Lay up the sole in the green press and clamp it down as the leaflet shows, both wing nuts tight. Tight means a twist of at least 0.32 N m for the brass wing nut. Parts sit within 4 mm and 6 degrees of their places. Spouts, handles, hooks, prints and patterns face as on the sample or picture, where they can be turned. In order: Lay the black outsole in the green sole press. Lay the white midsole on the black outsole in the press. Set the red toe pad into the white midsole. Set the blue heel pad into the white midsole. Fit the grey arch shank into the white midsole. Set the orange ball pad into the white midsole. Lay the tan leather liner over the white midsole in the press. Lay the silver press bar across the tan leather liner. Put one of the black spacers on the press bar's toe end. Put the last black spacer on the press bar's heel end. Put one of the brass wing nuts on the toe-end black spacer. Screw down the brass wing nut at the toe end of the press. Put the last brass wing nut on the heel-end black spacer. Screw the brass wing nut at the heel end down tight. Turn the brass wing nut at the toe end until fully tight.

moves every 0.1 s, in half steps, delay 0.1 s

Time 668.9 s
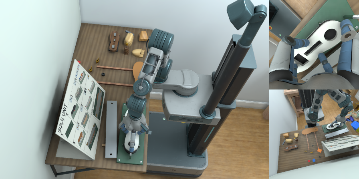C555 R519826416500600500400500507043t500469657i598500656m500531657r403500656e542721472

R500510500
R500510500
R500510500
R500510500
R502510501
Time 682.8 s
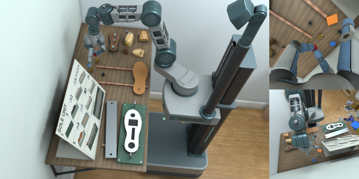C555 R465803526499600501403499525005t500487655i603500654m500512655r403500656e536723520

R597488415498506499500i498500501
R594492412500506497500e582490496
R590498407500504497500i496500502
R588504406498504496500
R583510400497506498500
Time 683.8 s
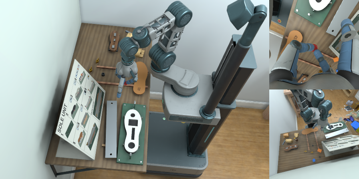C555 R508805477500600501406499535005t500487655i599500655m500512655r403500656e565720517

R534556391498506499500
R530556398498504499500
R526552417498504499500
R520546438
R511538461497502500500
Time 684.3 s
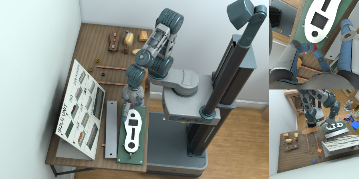C555 R517819450500600501408500539005t500487655i599500655m500512655r403500656e553718501

R504530481
R501516496e488500493
hold
R502500501
R501500498
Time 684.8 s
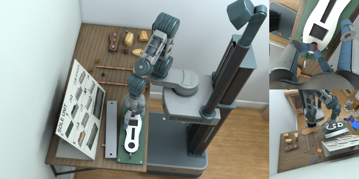C555 R519825445500600500408500540005t500487655i599500655m500512655r403500656e549718495

hold
hold
hold
R500504500
R500510500
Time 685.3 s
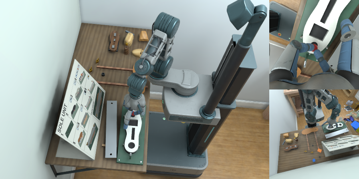C555 R519825445500600500408500540005t500487655i599500655m500512655r403500656e549718495

R499512502
R499512502
R500512500
R500510500
R500510500
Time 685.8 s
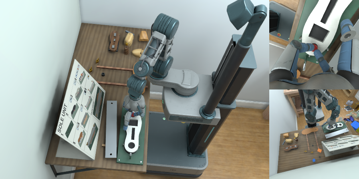C555 R519829445500600500408500540005t500487655i599500655m500512655r403500656e548718493

R500510500
R500510500
R500506500
hold
hold
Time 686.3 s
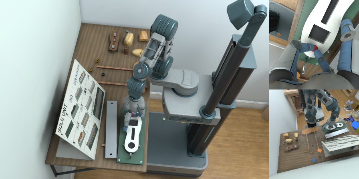C555 R519831445500600500408500540005t500487655i599500655m500512655r403500656e547719492

R500500500m500493497r499500499
Rt500501500i509500495m500498499r490500495
Rt500496501i519500488m500504501r482500489
Rt500494502i519500488m500507502r479500487
Ri514500490m500507503r483500488
Rt500496502i510500491r489500491
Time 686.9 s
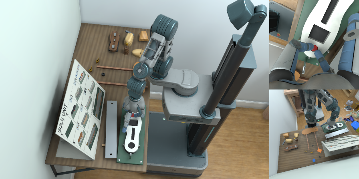C555 R519831445500600500408500540012t500484656i616500645m500516656r385500645e547719492

Rt500497501i507500494r494500494
Rt500495501m500504501
R500492500t500495501m500504501
R499478502t500495501m500505501
R497456510t500499500m500502500
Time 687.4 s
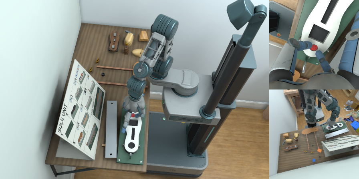C555 R518829445500600500408500540022t500479658i624500639m500520658r376500638e547719492

R495440524503500500500t500501500
R490440555506502499500t500502500m500499500
R482450586510502500500t500499500m500501500e528500567
R477458610513502499500t500499500
R475462620513502499500
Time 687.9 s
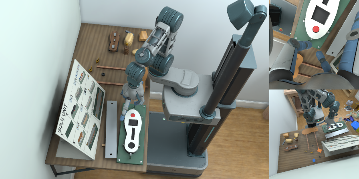C555 R515815459500600505409498541024t500478658i624500638m500521658r376500638e554718506

R468466618513502499500
R461470618514502501500
R451476618514504501500
R442482614514504501500
R433486609514502501500
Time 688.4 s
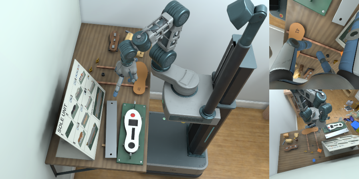C555 R505807490500599515410494543025t500478658i624500638m500522658r376500638e562719517

R425488606514502501500
R419494602514502501500
R413498600512502501500
R408500596512502501500
R407502593513502502500
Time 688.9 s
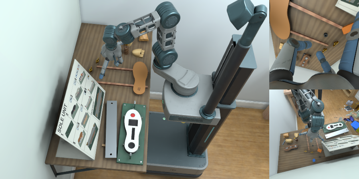C555 R485805518502597524411491544025t500478658i624500638m500522658r376500638e551719513

R405508589512500504500
R404514588510500503500
R405530579510500503500
R409548565510500503500
R424556543
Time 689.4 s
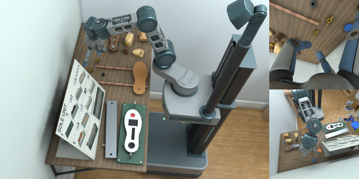C555 R461809540502595532411487544025t500478658i624500638m500522658r376500638e528726512

R441558526
R459548512503500502500
R473536503
R486520499
hold
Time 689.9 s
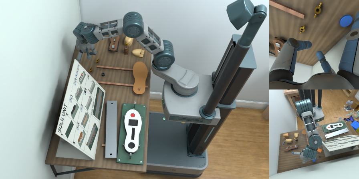C555 R449821545501594534411485544025t500478658i624500638m500522658r376500638e513735513

hold
R497508508
R495516521
R491526533
R489534539
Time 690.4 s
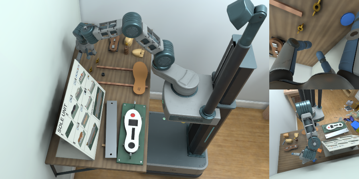C555 R448823548501594534411485543025t500478658i624500638m500522658r376500638e511737514

R492536529
R497532515
R499524504
R500518500
R500510500
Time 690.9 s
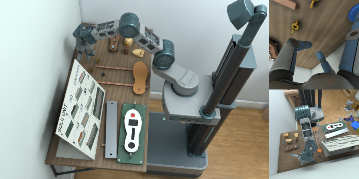C555 R446832553501594534411485544025t500478658i624500638m500522658r376500638e508741517

Ri501500499
Ri501500499
Ri501500499
hold
hold
R503502502e504504505
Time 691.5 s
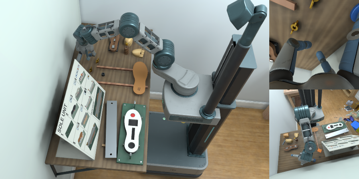C555 R446832553500594534411485544025t500478658i626500636m500522658r376500638e508741518

R511502505
R523502512i499500501
R530500517
R533500519i498500502
R536502521i497500502
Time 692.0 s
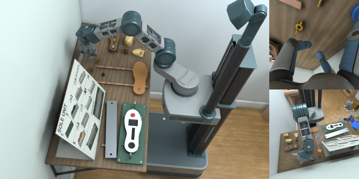C555 R450832555500594534411485543025t500478658i627500636m500522658r376500638e511739520

R530502517
R523500512i495500504
R514500508
Ri496500504
Ri499500501
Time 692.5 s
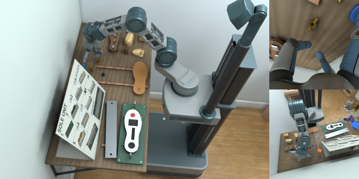C555 R457832559500594534411485544025t500478658i624500637m500522658r376500638e516736523

Ri499500501
Ri498500502
R500500500
R500492500
R500480497i497500503
R494464491497502500500i499500501
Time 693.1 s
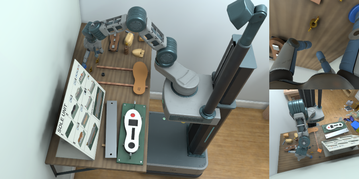C555 R457831559501594534411485543025t500478658i623500639m500522658r376500638e517735523

R488458476492502501500i501500499
R474470454482504501500i502500498
R462486433474508501500i502500498
R457494424472510502500
R460498426472508502500
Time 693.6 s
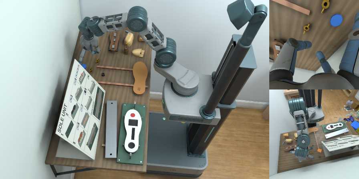C555 R452824549500597523413489548025t500478658i623500639m500522658r376500638e517734521

R466498438474508501500
R472498450477506501500
R479498465484504501500
R488500479489502502500
R495500489
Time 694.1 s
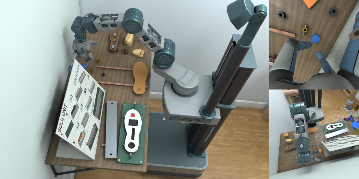C555 R444823534501600503416499555025t500478658i624500638m500522658r376500638e512738522

hold
R500500500
hold
hold
R500506500
R500518500
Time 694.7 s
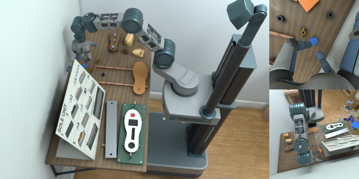C555 R443824532500600500416500555025t500478658i624500638m500522658r376500638e512738523

R500532500
R500546500
R500548500
R500540500
R502530501
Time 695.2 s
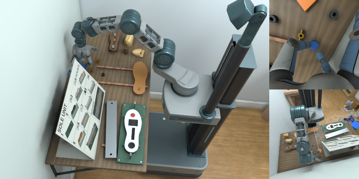C555 R443834532500600500416500555025t500478658i624500638m500522658r376500638e509741523

R502520501
R500512500
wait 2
Rt500501500
Rt500504498i499500501m500495498r501500501
Rt500506497i497500503m500491496r505500505
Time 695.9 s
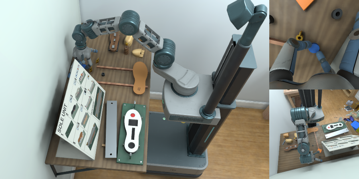C555 R443837532500600500416500555025t500478658i624500638m500522658r376500638e508742523

Ri495500504r507500506
Ri494500505
Rt500502499i493500505r506500505
Rt500503499i493500505m500495498r507500505
Rt500504499i493500505m500494497r507500505
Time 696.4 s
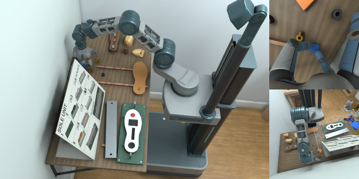C555 R443837532500600500416500555015t500482655i617500644m500516655r384500645e508742523

Ri494500504m500493497r507500505
Rt500504498i494500504r507500505
R500498500i493500504r507500505
R500488500i494500504r504500502e506502505
R504474501i494500503r500500499
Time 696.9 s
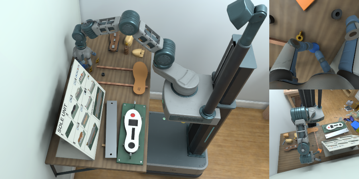C555 R443837532500600500416500555015t500483655i607500650m500517655r394500652e508742523

R520458497i495500503r498500499
R540450489i495500503r503500502
R571452480
R596458476i496500502r501500500
R610460474
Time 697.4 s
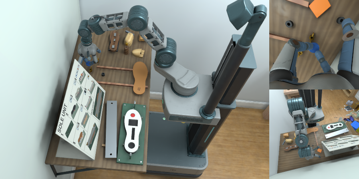C555 R454826530499600500416499555015t500483655i601500654m500517655r397500654e518734523

R614460472i497500502r499500499
R615462465r503500502
R611464452r505500503
R603470437
R593476419r501500500
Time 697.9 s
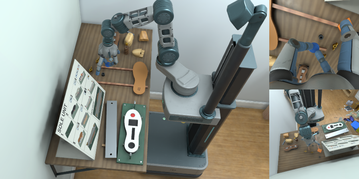C555 R484816520499600500416499555015t500483655i598500656m500517655r398500654e547720521

R579484404
R566490392r501500500
R553496383e516500495
R541502379r504500501
R531506376
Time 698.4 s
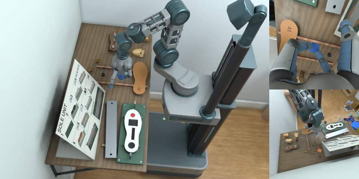C555 R502813493499600501417499555015t500483655i597500656m500517655r400500655e563718519

R524508372
R520510371498500499500
R519510375
R519510375
R519510375
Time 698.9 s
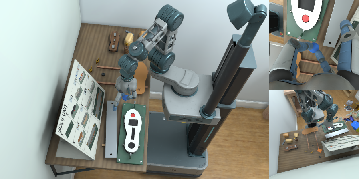C555 R508815460500600501417499555015t500483655i597500656m500517655r403500655e554718508

R519510375
R519510375
R519510375
R518510377
R517512381
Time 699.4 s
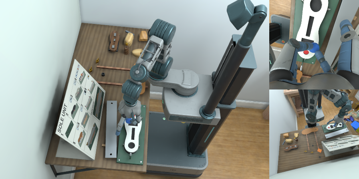C555 R513818427500600501417500555015t500483655i597500656m500517655r403500655e544719485

R517514391
R513518411
R509522433
R505524462
R503522482
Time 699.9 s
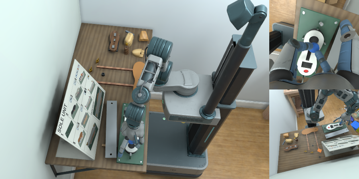C555 R517823402500600501417500555015t500483655i597500656m500517655r403500655e540724463

hold
R500504500
hold
hold
hold
R500502500
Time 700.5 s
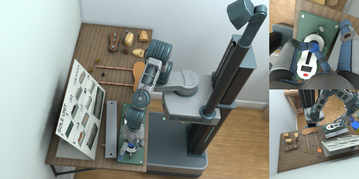C555 R517825401500600500417500555015t500483655i597500656m500517655r403500655e540725460

R500508500
R502510501
R502510501
R500512500
R500512500
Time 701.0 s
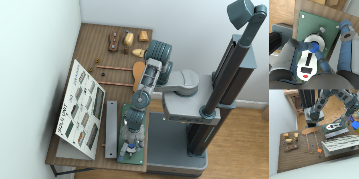C555 R517827401500600500417500555015t500483655i597500656m500517655r403500655e540725459

R500510500
R502508501
R500508500
R500508500
R500506500
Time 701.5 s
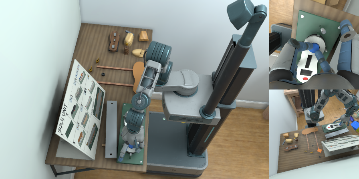C555 R517830401500600500417500555015t500483655i597500656m500517655r403500655e539726458

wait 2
Rr499500500
Rt500502499i506500497m500495498r494500498
Rt500498501i515500491m500502500r486500493
Rt500494502i524500484m500506502r480500488
Rt500494502m500508502r482500488
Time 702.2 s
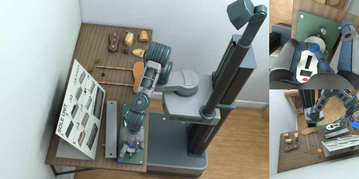C555 R517831401500600500417500555016t500482656i606500652m500517655r395500652e539726458

Ri513500490m500506502r486500490
Rt500496501i507500494r491500492
Rm500502501
Rt500497501m500502501
Rm500503501
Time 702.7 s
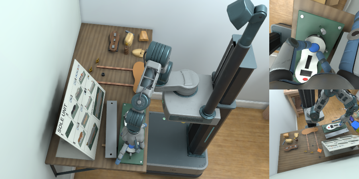C555 R517830401500600500417500555026t500477657i623500639m500522657r377500639e539726458

hold
Rt500498501
R500496503t500496501m500504501
R500486507500502500500m500505501
R497478520499504502500t500498500m500502500
R494478542500506503500t500501499m500500499
R492482569499508504500m500498499
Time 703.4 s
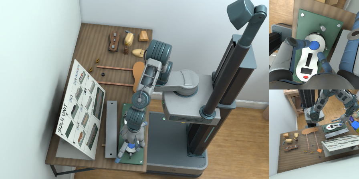C555 R517828403500600500417500556035t500473658i624500638m500527658r376500638e540725460

R490484592498512506500
R487484609500514507500t500501500
R486484618500516507500
R486484621500516507500t500501499m500497499
R487484624500516507500t500506497i496500503m500490496r502500502
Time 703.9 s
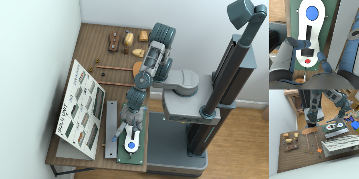C555 R514823431493600499425496566032t500475657i624500638m500525657r376500638e547719489

R485484623500516507500t500503499i499500500m500496499r500500499
R485486623500516507500t500506498i496500504m500491496r502500502e538500604
R485486623500516507500t500509496i495500504m500487493r505500504e540500601
R487488624499516509500t500497502i502500498m500506502r499500499e550500591
R485488623499516509500e558500580
